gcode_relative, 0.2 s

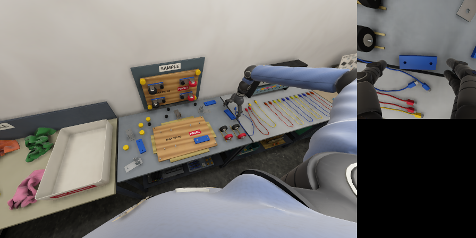R 711 -631 77, 0 1 -100, 98 20 0, 137, tips 0 -81 177, 15 78 178, -15 78 179. Camera 129 -27 862, 60 -13 -79, -22 -98 -1

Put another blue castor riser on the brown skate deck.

G91 G1 X6.1 Y-10.0 Z-19.8 A0.1 B0.0 C0.7 S136.7
